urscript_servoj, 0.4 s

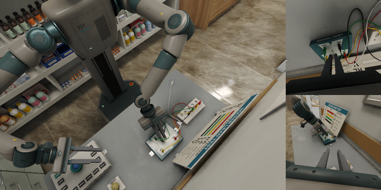R joints 46 83 -57 112 -62 34 -46, 584 -367 199, 51 65 -56, 79 -61 1, 33. L joints 96 0 -125 91 -130 57 -74, 701 -89 71, 60 -8 -79, 14 99 1, 10. Torso joints 732. Base. Camera 840 -233 874, -44 26 -86, 66 74 -11
servoj([0.7942, 1.4437, -0.9934, 1.9509, -1.0881, 0.5896, -0.8075]) # right
rq_move(188) # right
servoj([1.6668, -0.0074, -2.1826, 1.5874, -2.2624, 1.0015, -1.2877]) # left
rq_move(234) # left
set_torso([0.732])
set_base([0.000, 0.000, 0.0000])

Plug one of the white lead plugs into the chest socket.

servoj([0.7934, 1.4436, -0.9934, 1.9507, -1.0867, 0.5879, -0.8099]) # right
servoj([1.6448, -0.0128, -2.1898, 1.5609, -2.2772, 0.9896, -1.2895]) # left
rq_move(255) # left
set_base([0.000, 0.000, -0.0001])
